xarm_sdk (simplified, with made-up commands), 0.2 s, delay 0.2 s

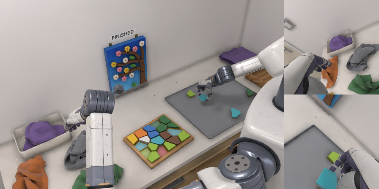R 473 -427 69, 0 0 -100, 97 -23 0, 26, tips 15 19 124, 15 73 125, 6 45 62, -10 43 56, -22 42 51. L 564 284 358, 0 0 -100, -100 0 0, 96, tips 15 12 123, 21 -106 124, 4 -106 125, -12 -107 122, -28 -104 102. Base. Camera 13 650 1028, 49 -59 -63, -79 -61 -5
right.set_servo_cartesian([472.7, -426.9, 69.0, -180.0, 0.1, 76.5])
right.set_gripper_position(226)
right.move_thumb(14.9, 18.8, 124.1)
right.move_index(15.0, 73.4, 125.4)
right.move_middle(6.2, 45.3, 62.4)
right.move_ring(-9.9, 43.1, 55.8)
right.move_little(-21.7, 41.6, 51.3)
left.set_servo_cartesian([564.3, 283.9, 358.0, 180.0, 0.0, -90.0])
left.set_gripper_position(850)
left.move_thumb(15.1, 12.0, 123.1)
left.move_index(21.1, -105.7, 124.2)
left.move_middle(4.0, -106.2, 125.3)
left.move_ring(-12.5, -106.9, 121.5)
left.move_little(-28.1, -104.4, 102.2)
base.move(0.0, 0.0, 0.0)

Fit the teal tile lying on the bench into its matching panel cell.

right.set_servo_cartesian([495.5, -320.2, 68.6, -179.9, 0.0, 76.5])
right.set_gripper_position(92)
right.move_thumb(16.2, 30.0, 122.5)
right.move_index(16.2, 61.5, 123.4)
right.move_middle(6.2, 44.9, 62.6)
right.move_ring(-10.3, 42.6, 56.0)
right.move_little(-21.0, 40.7, 52.1)
left.set_servo_cartesian([564.3, 284.0, 358.0, 180.0, 0.0, -90.0])
base.move(0.0, -0.1, 0.0)
